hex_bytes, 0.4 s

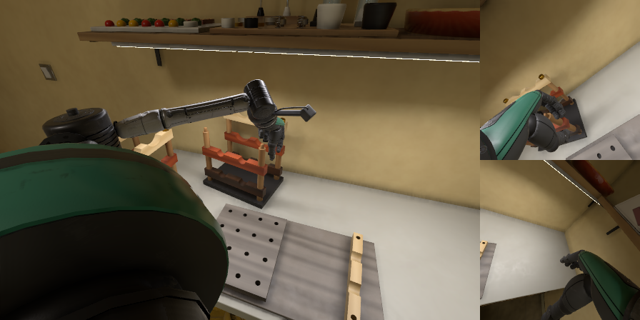R 429 193 93, 0 100 0, 82 0 57, 96, tips 15 -12 123, 21 106 124, 4 106 125, -13 107 122, -28 104 102. L 95 345 571, 3 100 4, -36 5 -93, 27, tips 15 -26 124, 24 -67 125, 6 -68 125, -10 -40 64, -22 -41 56. Base. Head 56 33. Camera 617, -1 55 84, 100 1 0

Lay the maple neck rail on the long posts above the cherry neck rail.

800800800800800800000800800800800800800800800800800800800800800800A3EA1C95382284DB7EB2C8008008008008008008008008008017FE8077FE802817800800800800800
